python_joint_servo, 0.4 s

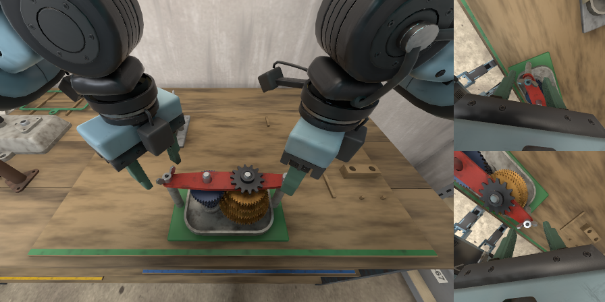R joints 139 35 -82 123 -69 97 -145, 381 -116 155, 0 0 -100, 82 -57 0, 54. L joints 144 35 -88 121 112 -93 142, 392 114 154, 0 1 -100, 81 -58 -1, 54. Torso joints 318. Base. Head 0 49. Camera 220 0 395, 66 0 -75, 0 -100 0
right.servo_j([2.427, 0.612, -1.431, 2.150, -1.205, 1.694, -2.531])
right.gripper.move(0.054)
left.servo_j([2.513, 0.606, -1.541, 2.113, 1.957, -1.625, 2.472])
left.gripper.move(0.054)
torso.move(0.318)
base.move(0.000, 0.000, 0.000)
head.move(-0.001, 0.851)

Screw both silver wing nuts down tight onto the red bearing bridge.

right.servo_j([2.417, 0.582, -1.435, 2.122, -1.220, 1.691, -2.539])
left.servo_j([2.514, 0.581, -1.538, 2.122, 1.960, -1.615, 2.504])
